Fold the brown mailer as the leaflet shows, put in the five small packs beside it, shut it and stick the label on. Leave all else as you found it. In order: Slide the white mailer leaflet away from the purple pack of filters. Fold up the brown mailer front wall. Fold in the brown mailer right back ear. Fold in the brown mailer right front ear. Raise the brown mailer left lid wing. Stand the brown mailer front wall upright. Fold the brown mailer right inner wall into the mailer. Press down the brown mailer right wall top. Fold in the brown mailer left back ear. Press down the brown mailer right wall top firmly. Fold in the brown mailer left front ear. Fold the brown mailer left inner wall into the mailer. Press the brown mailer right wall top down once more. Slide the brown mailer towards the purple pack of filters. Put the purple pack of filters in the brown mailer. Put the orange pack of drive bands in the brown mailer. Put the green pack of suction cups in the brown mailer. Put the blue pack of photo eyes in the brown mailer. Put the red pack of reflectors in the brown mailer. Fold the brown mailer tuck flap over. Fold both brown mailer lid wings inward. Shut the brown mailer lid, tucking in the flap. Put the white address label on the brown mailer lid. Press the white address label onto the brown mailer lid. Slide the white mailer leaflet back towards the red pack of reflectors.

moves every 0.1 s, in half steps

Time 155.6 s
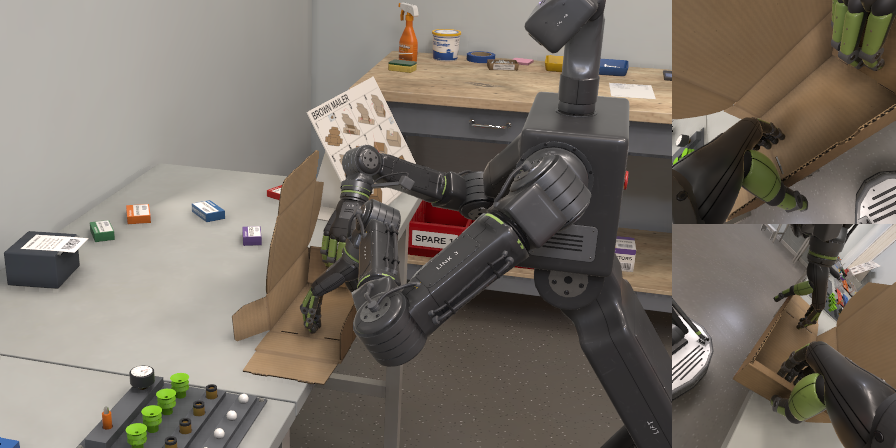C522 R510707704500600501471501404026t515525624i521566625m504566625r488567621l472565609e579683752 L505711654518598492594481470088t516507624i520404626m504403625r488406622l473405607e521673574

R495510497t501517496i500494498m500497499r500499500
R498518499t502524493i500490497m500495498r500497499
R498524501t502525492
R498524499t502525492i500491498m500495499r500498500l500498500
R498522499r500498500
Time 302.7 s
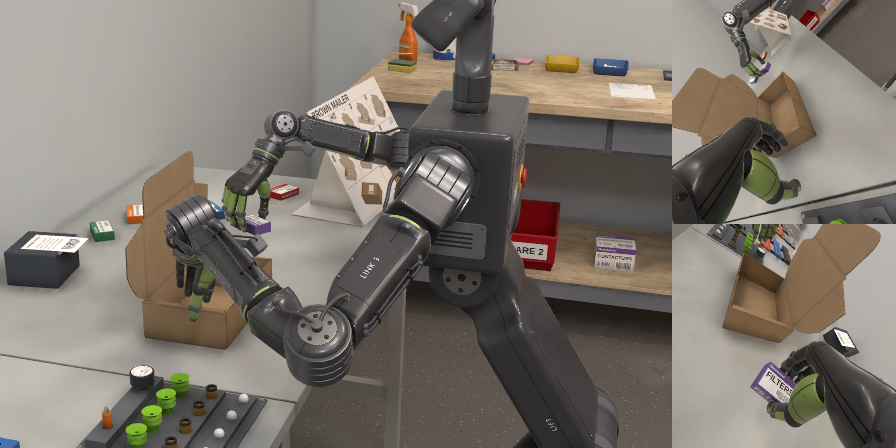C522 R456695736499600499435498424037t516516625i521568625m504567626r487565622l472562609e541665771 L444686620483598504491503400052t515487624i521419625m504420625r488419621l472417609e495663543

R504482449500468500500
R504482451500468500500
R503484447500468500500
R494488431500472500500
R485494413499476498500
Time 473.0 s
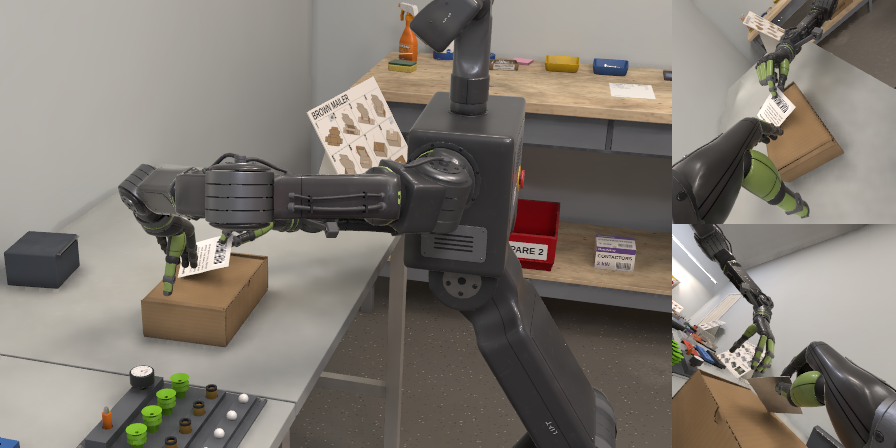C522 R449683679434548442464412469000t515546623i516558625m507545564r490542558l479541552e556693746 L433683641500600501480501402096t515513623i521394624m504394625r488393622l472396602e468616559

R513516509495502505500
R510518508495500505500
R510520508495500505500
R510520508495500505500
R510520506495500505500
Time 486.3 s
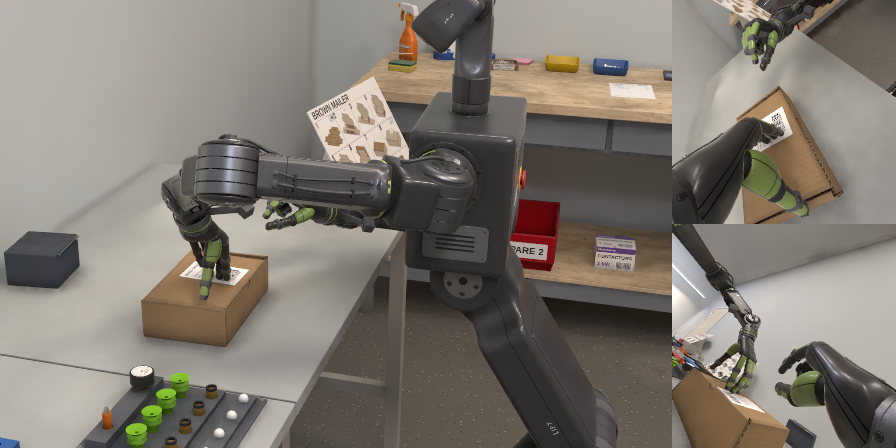C522 R468683705429535439474406477000t515545624i521574625m506545565r490542558l479541552e581695740 L445694658502599489480489403096t515512623i521396625m505392624r488393622l472396602e462614577

L449502511
L451504511m497501501
L451504511m498502501
L452504513
L463506508m498503502
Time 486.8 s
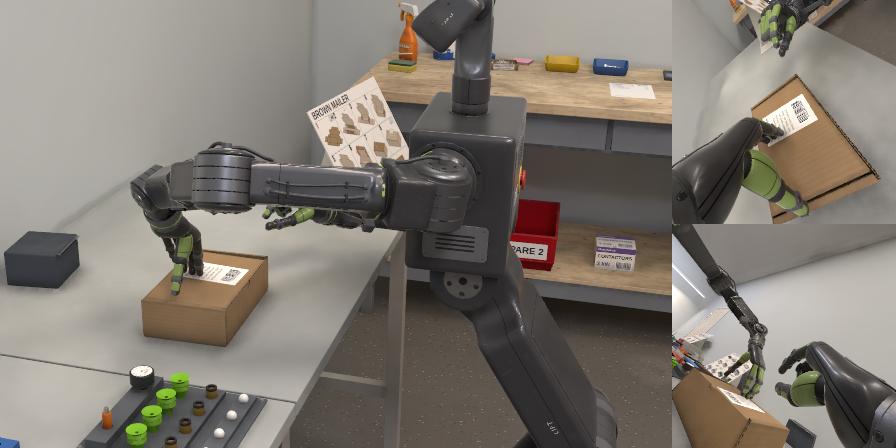C522 R468683705429535439474406477000t515545624i521574625m506545565r490542558l479541552e581695740 L432694662502599490480490403096t515512623i521396625m504392625r488393622l472396602e460619584

L482506503
L495506497m498503501
hold
hold
L499480496m498503501
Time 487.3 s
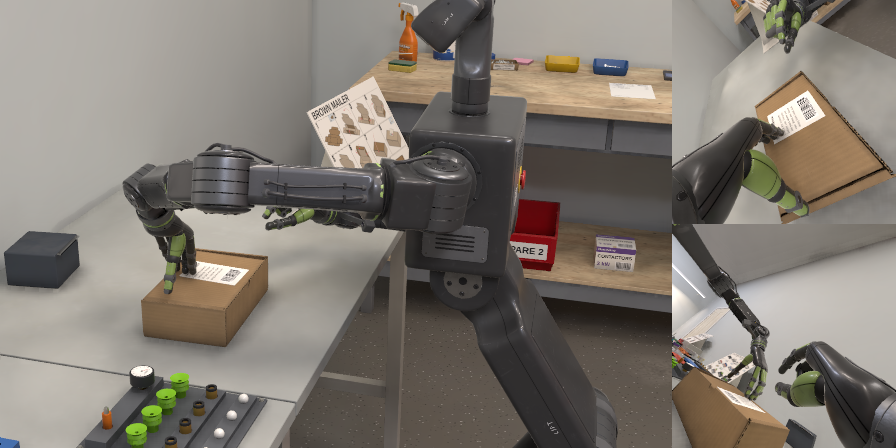C522 R468683705429535439474406477000t515545624i521574625m506545565r490542558l479541552e581695740 L430694663502599490480490403096t515512623i521396625m504393625r488393622l472396602e459620585

L499438496m498504501
L507426473501494502500m500501500
L519456433507488502500m501499500
L526484404513486501500m501498500
L526490396515484500500
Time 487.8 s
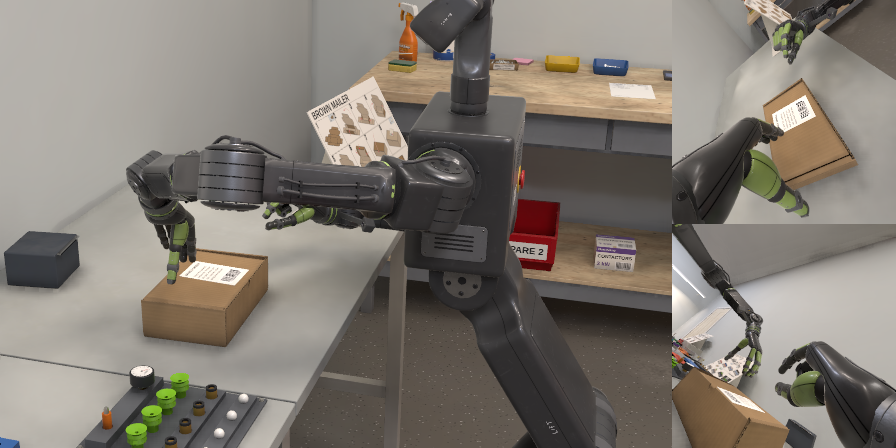C522 R468683705429535439474406477000t515545624i521574625m506545565r490542558l479541552e581695740 L433683648501600495488495401096t515512623i521396625m503394626r488393622l472396602e465612569

L525492398515484500500m501499499
L525492400515484500500
L526494404513484501500
L526492402513484501500
L526492402514484498500
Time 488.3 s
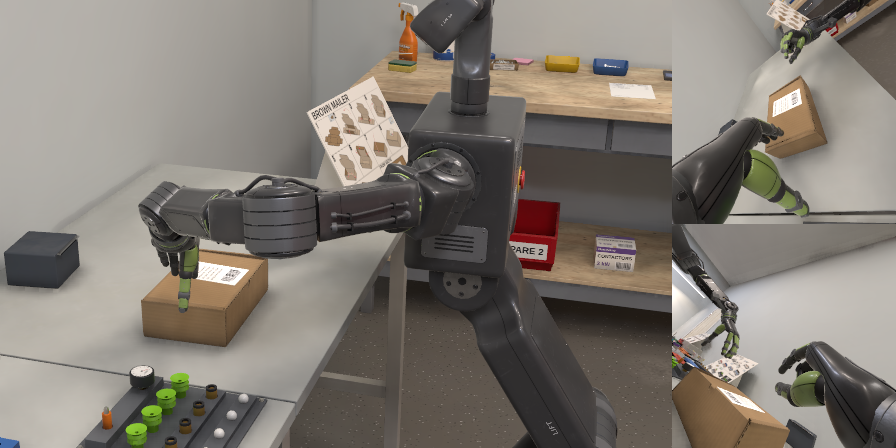C522 R468683705429535439474406477000t515545624i521574625m506545565r490542558l479541552e581695740 L440681622499600508504508400096t515512623i521396625m504394625r488393622l472396602e483617540

L526492404514484498500
L520494428510488499500
L511496470
L503498497
L499498504498500501500
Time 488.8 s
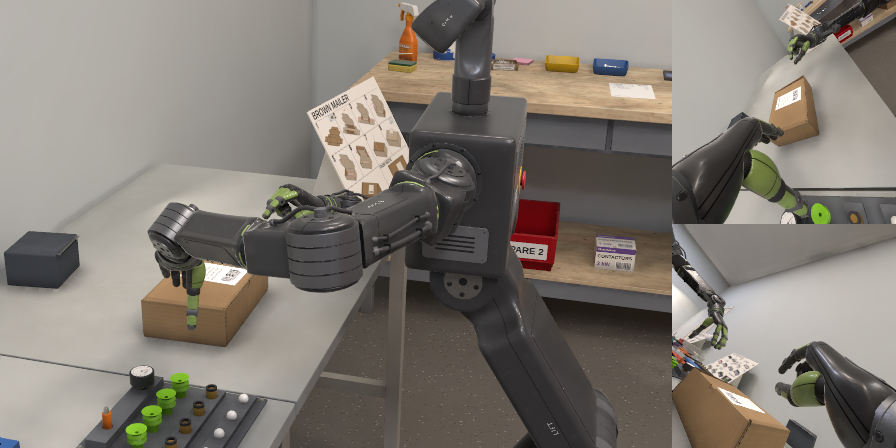C522 R468683705429535439474406477000t515545624i521574625m506545565r490542558l479541552e581695740 L443680610499599515511515402096t515512623i521396625m504394625r488393622l472396602e496622528

hold
L502498501
Rt500498501i500502501m500500501
Rt499485503i500511502m500498513r500498504l501499501
Rt500470504i500518502m498507539r500497530l503493513
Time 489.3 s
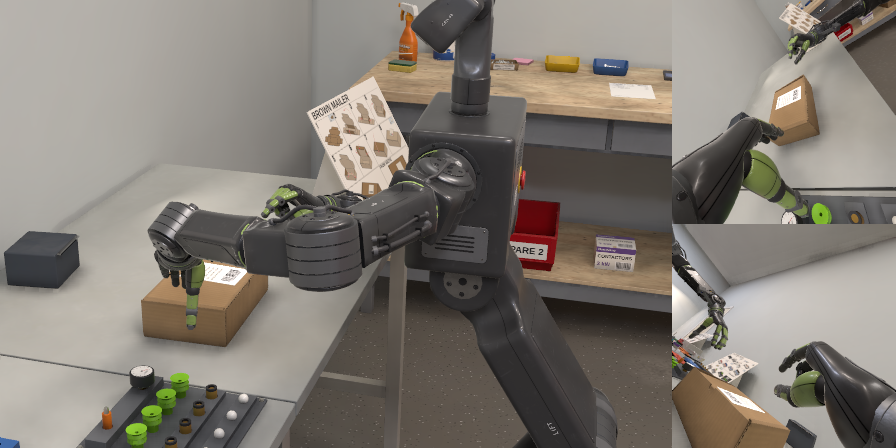C522 R468683705429535439474406477004t515541625i521577627m507544568r490542558l479541552e581695740 L443680610498599514511514402096t515512623i521396625m504394625r488393622l472396602e496622528

Rt500455500i500526498m497543556r497525559l501503541
Rt501462498i500518498m498560545r494559558l495536554
Rt500471495i500511498m500546520r497567532l492568535
Ri500505498m501520502r500544505l494555511
Rm500511499l495532494
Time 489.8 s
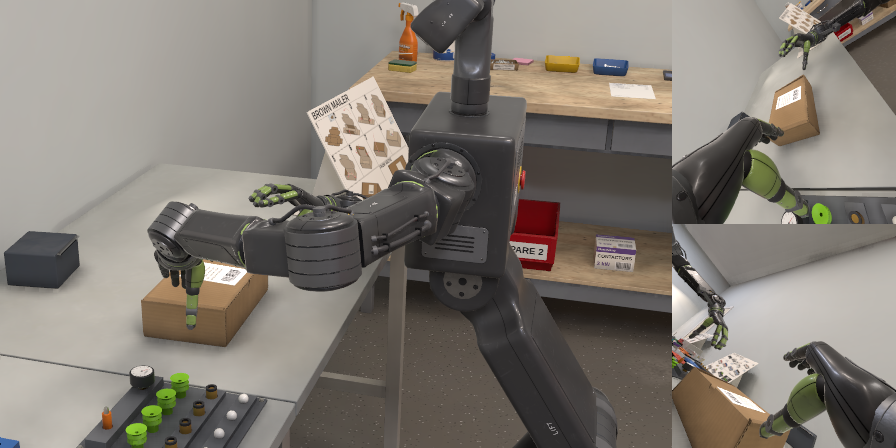C522 R468683705429535439474406477096t515489623i521602625m504599625r487604622l473596606e581695740 L443680610498599514511514402096t515512623i521396625m504394625r488393622l472396602e496622528

Ri500503499l499511495
Rl499506497 E495499
E473496
E441491
E410486
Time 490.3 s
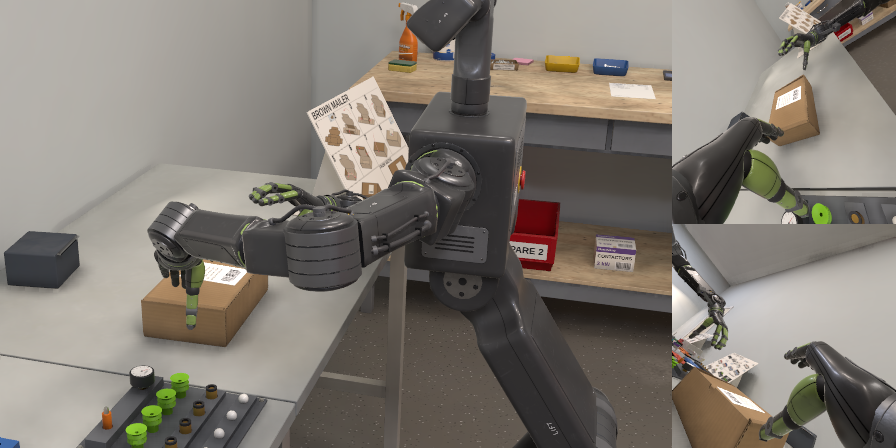C522 R468683705429535439474406477096t515488623i521606624m504606625r487606622l472604602e581695740 L443680610498599514511514402096t515512623i521396625m504394625r488393622l472396602e496622528

E392482
E394482
E415486
hold
hold
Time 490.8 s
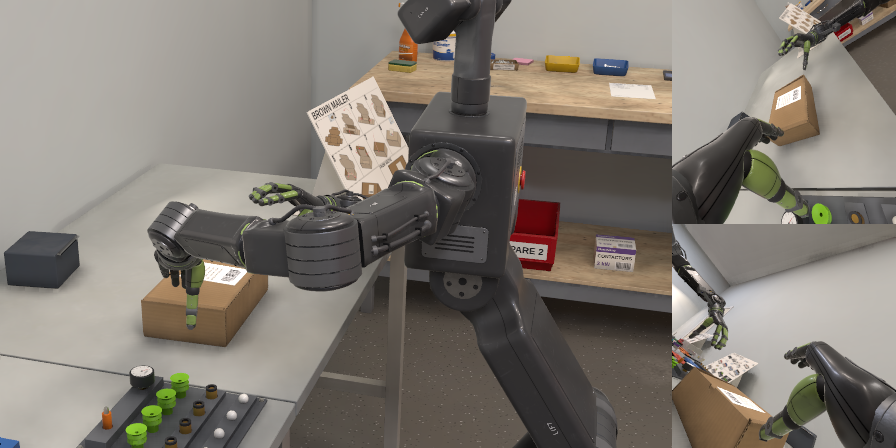C522 R468683705429535439474406477096t515488623i521606624m504606625r487606622l472604602e581695740 L443680610498599514511514402096t515512623i521396625m504394625r488393622l472396602e496622528

hold
hold
hold
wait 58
R500478516506508489500t500512501i500494501m500492500r500493500l500495503
R497458532514516480500t500517501i500488501m500487500r500488500l500491505
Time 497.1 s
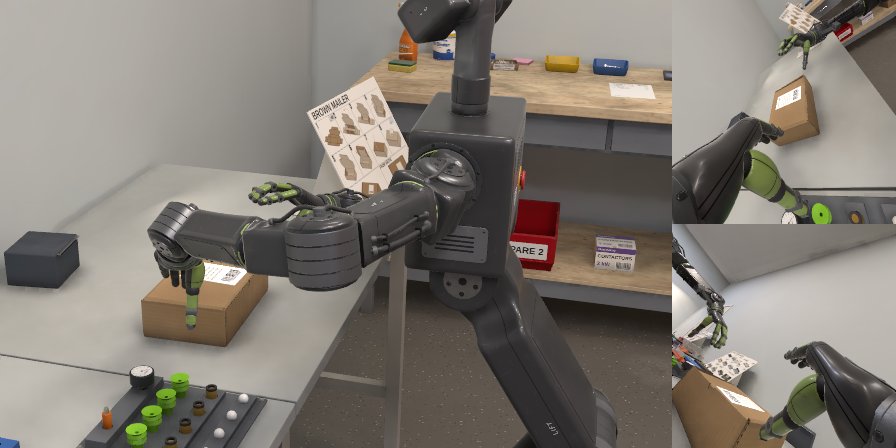C522 R468682706429538441470408476096t515491623i521604625m504605625r487605622l472603603e581693743 L443680610498599514511514402096t515512623i521396625m504394625r488393622l472396602e496622528

R496450539516518477500t500515501i500488500m500487500r500488500l501491504
R498450537516518477500t500513500i500492499m500487500r500488500l501490504
R496450533515518479500t500514500i500491499m500488500r500488500l500492503
R494454529514516480500t500514500i500488500m500488500r500488500l500484502
R496464523510512485500t500512500i500488500m500488500r500488500l500486501
